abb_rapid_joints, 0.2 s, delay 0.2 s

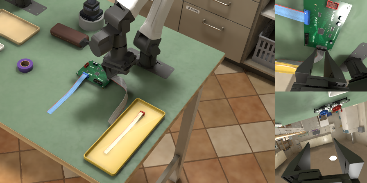R joints -9 -47 159 -4 76 0, 353 -305 134, 95 10 -30, -8 99 8, 75. L joints 15 -22 141 63 99 105, 215 242 33, 0 16 -99, -100 -1 0, 29. Camera 1180 862 1148, -61 -32 -72, -53 84 8
T_ROB_R: MoveAbsJ [-9.3,-47.4,159.1,-4.0,75.5,0.1], vmax, fine, tool0;
T_ROB_R: g_MoveTo 75.0;
T_ROB_L: MoveAbsJ [14.7,-22.2,141.5,63.1,98.6,105.4], vmax, fine, tool0;
T_ROB_L: g_MoveTo 28.8;

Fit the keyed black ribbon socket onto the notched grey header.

T_ROB_L: MoveAbsJ [14.7,-22.4,141.5,63.0,98.7,105.4], vmax, fine, tool0;
T_ROB_L: g_MoveTo 43.8;
